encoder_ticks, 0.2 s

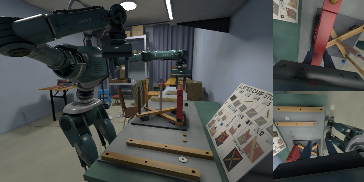R joints 115 68 -93 111 116 -100 -56, 377 -281 336, -6 18 -98, -97 -24 2, 43. L joints 99 13 -103 49 -76 87 -55, 609 122 222, -1 -1 -100, -100 0 1, 31. Torso joints 425. Base. Camera 607 -764 375, -31 93 -19, 95 31 -3
3354,2823,993,3312,3372,909,1407,43,3169,2193,874,2603,1187,3043,1418,31,425,0,0,2048

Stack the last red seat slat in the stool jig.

3354,2823,993,3312,3372,909,1407,43,3164,2194,872,2606,1185,3036,1419,0,425,0,0,2048
